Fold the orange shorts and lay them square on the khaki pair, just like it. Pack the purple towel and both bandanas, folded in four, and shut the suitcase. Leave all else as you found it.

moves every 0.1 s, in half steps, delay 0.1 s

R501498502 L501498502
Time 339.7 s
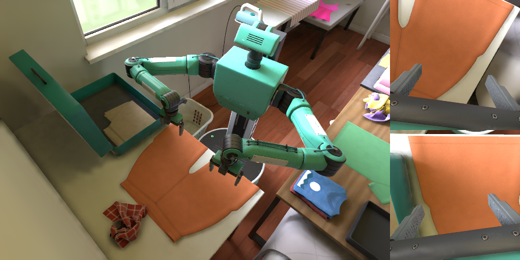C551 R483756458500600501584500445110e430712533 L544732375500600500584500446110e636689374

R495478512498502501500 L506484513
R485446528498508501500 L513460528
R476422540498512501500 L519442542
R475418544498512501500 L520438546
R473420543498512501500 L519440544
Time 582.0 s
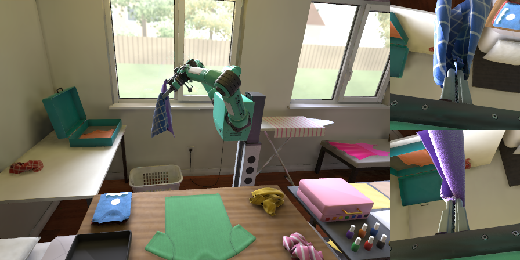C521 R449565652419558490512500401002e505544748 L452575574430571491513500401002e540539501

B516499501
B522498500
B527497500
B533497500
B538496501
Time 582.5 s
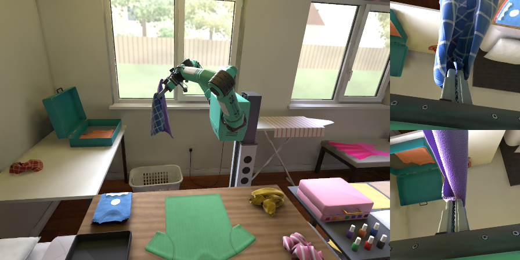C521 R440565651419558490512500401002e496544748 L443576573430571491513500401002e531539500

B542496500
B546495500
B551495500
B555495501
B558495501
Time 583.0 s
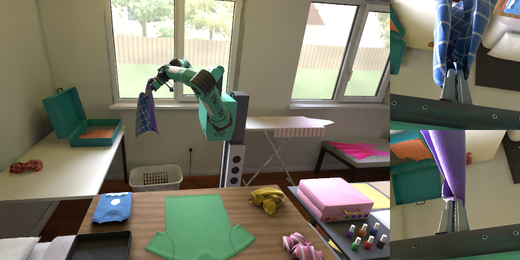C521 R417565649419558490512500401002e473544746 L420575572430571491513500401002e508539499

B560494500
B563493500
B565493500
B565494501
B566494501
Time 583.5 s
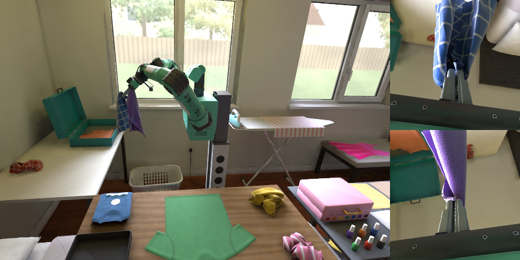C521 R388565648419558490512500401002e440544745 L391575570430571491513500401002e476539497

B567494501
B566493500
B565493500
B564493500
B563494501
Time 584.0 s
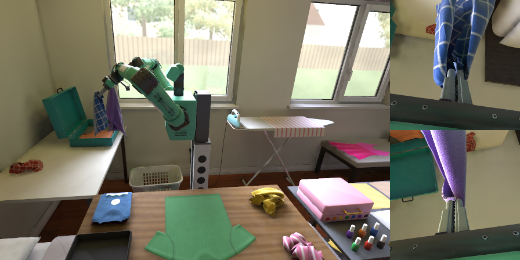C521 R353565645419558490512500401002e406544743 L356576568430571491513500401002e442539495

B560494501
B558495500
B554495500
B550495500
B546495501
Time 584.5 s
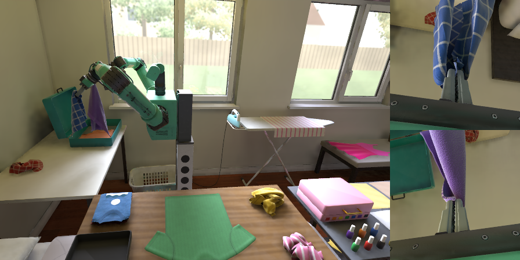C521 R318565643419558490512500401002e374544741 L322576566430571491513500401002e411539493

B542496500
B537497500
B532497500
B527497501
B521498500
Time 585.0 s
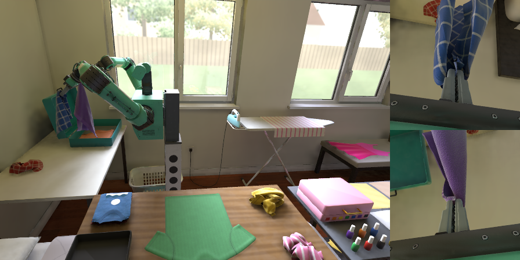C521 R297565642419558489513500401002e353544739 L301576564430571490514500401002e390539492

B515499500
B510499500
hold
hold
hold
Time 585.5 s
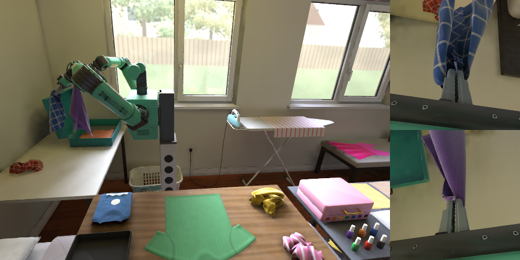C521 R290565641419558489513500401002e345544739 L294575564430571490514500401002e383539491

hold
hold
hold
hold
hold
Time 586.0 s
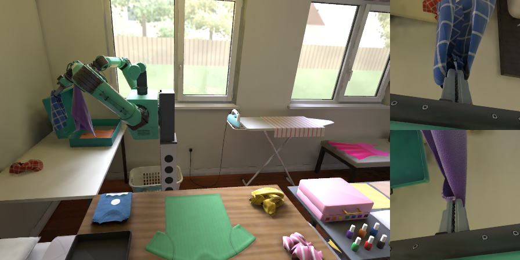C521 R290565641419558489513500401002e345544739 L294576564430571490514500401002e383539491

hold
hold
hold
hold
hold
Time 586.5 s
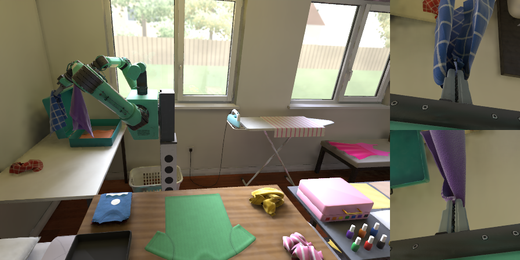C521 R290565641419558489513500401002e345544739 L294575564430571490514500401002e383539491

hold
hold
hold
hold
hold
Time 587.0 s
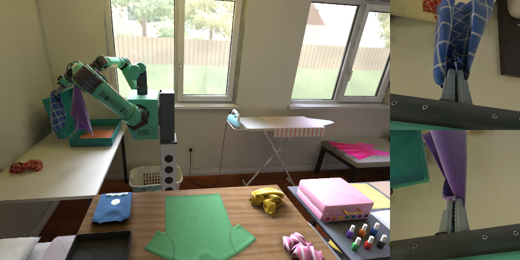C521 R290565641419558489513500401002e345544739 L294575564430571490514500401002e383539491

hold
hold
hold
hold
hold
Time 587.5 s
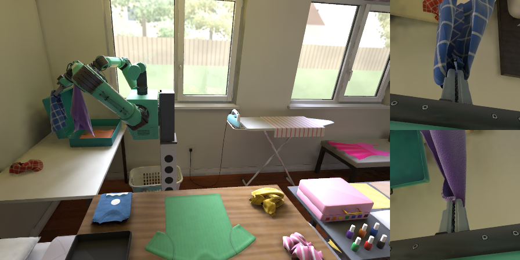C521 R290565641419558489513500401002e345544739 L294575564430571490514500401002e383539491

hold
hold
hold
hold
hold
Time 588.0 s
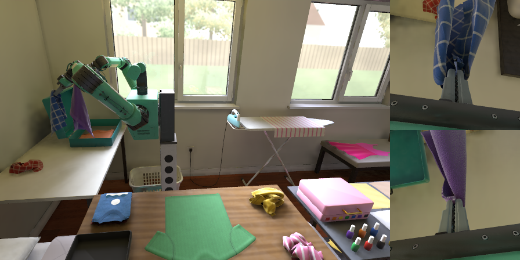C521 R290565641419558489513500401002e345544739 L294575564430571490514500401002e383539491

hold
hold
L480516489500500498500
L456532476501500494500
L443544469502500492500
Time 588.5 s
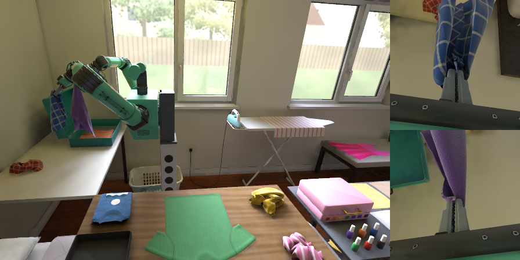C521 R290565642419558489513500401002e345544739 L292576563430571490514500401002e382539491

L443542469501500494500e468522497
L445540471501500494500e469520501
L448538474501500494500
L448540474501500494500
L445540471499500494500
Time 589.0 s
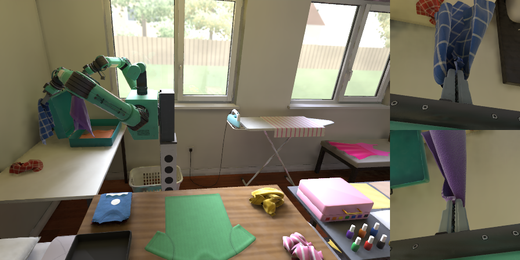C521 R290565641419558489513500401002e345544739 L278587556435576491514500401002e373546490

L445542471499500494500
L445542471501500494500e466522507
L447540472501500494500
L446538474501500496500
L447540472501500494500
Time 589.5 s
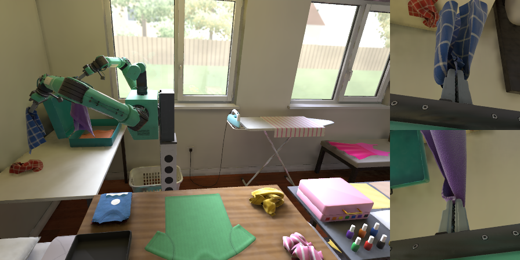C521 R290565641419558489513500401002e346544739 L262599548440580491514500401002e365552491

L447542472501500494500
L460552479502500490500e464524513
L476564487501500488500
L486568491501500486500
L486572491502500484500
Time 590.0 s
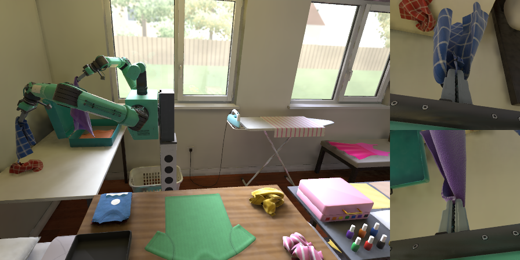C521 R290565641419558489513500401002e346544739 L250613541447585492515500401002e356559493

L484572490503500484500
L490570492503500486500e469532512
L517562496503500488500
L547554500500500490500
L565550502500500492500
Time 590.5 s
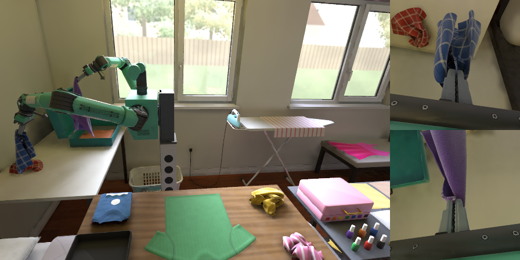C521 R290565641419558489513500401002e346544739 L247632539459591494515500401002e349567494

L567550503502500492500
L565552502502500492500e515510479
L563554502502500490500e515510481
L563550504502500490500e512512482
L565552504502500492500e512516482
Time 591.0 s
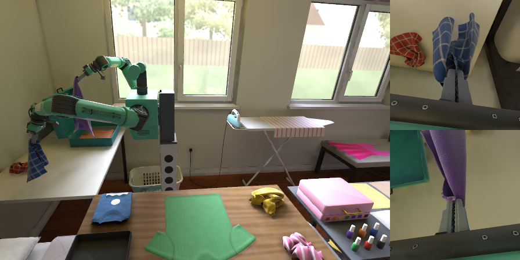C521 R290565641419558489513500401002e346543739 L264646540466594495515500401002e354570488

L565552504500500492500
L563554504500502492500e507534479
L561554503502502492500e508546473
L561556503502500492500e507542477
L561556503502500492500e505530485
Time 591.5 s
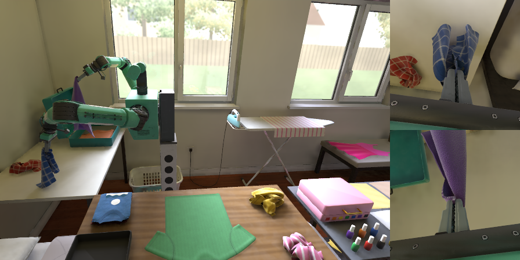C521 R290565641419558489513500401002e346543739 L280660541473596496514500401002e357576482

L560554505502500492500
L562556506502500492500
L560556505502500492500e508546481
L561556503502500492500e508552481
L561554503502500492500
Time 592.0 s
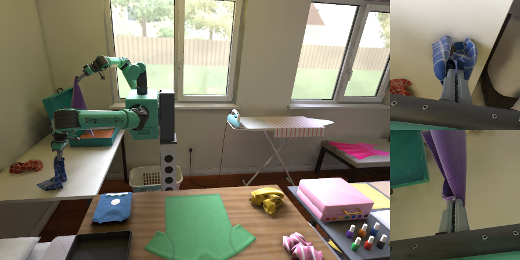C521 R290565642419558489513500401002e345544739 L295676542479598497515500401002e360585477

L558554507501500494500
L556556508499500494500
L556556508e505546489
L555556510501500496500e509556486
L556556508501500494500e506546489
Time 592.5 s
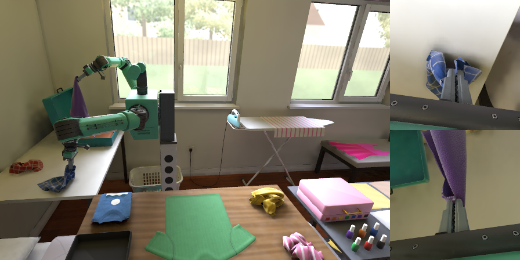C521 R290565641419558489513500401002e345543739 L310691544485599497515500401002e361595474

L554556508e501538496
L554556508501500496500e498532500
Re498500498 L555556510501500496500e505546497
L553554510501500496500e510554494
L552552507501500496500e509552498
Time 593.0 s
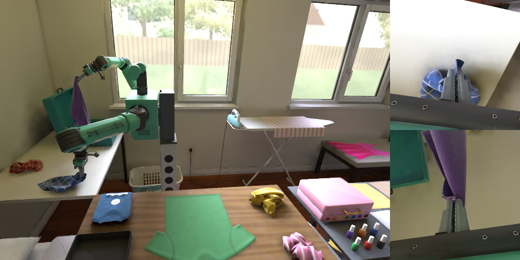C521 R290565641419558489513500401002e346544739 L324706546489599498515500401002e363607472

L534532503
hold
L504500501500500498500
hold
hold
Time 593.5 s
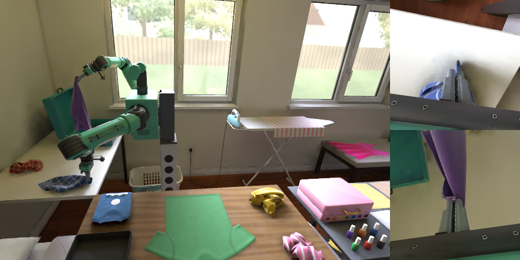C521 R290565641419558489513500401002e346543739 L331713547491600499515500401002e364614472

hold
hold
L500500502
L498500502
hold
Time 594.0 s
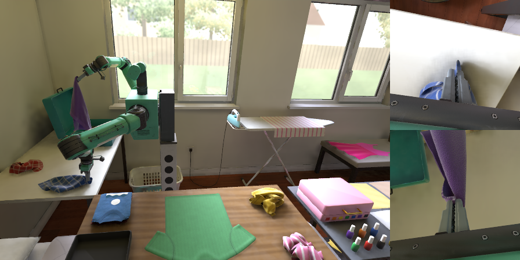C521 R290565641419558489513500401002e346543739 L330714547492600499515500401002e364614472

hold
hold
L502498500500500502520
hold
hold
hold
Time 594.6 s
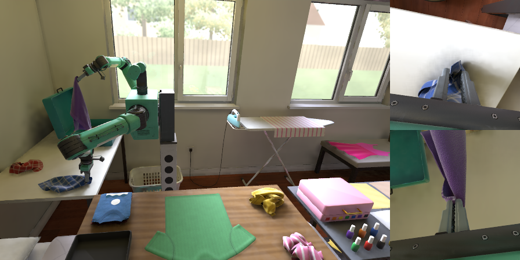C521 R290565641419558489513500401002e346543739 L330714547491600499515500401022e364614472

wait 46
L502498500500500500522
hold
hold
hold
L502494500500500500507
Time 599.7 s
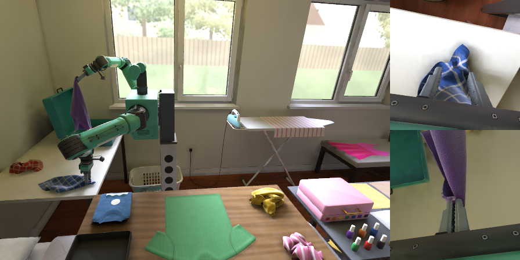C521 R290565641419558489513500401002e346543739 L330714547491600499515500401044e364614472

L506472501
L510448502500500500507
L512434503
L512432503500502500508
Re498500498 L512432501e516464491
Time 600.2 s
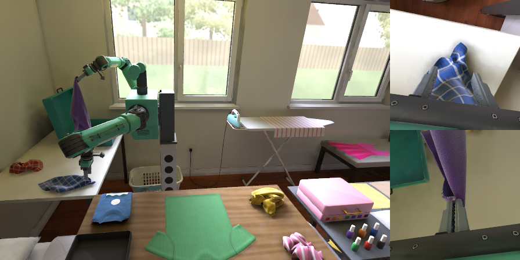C521 R290565641419558489513500401002e346543739 L331707547491600499515500401058e367610470

L510432502500502500508e513462495
L498428502500510502500
L486426499499522504509
L478424497501528504500
L476424497501528504509
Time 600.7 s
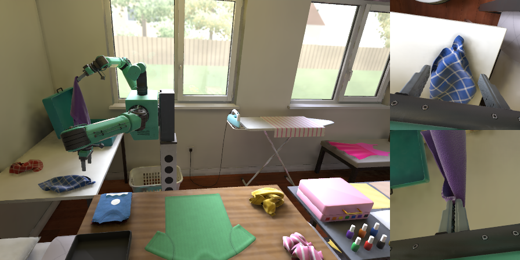C521 R290565641419558489513500401002e346544739 L331686547490599500507500400083e372600467

L476424497499530504500e515462497
L476422499499530506509e515462497
L478424499501528506500e516464500
L478424499501528504509e517472498
L478422499501528504500
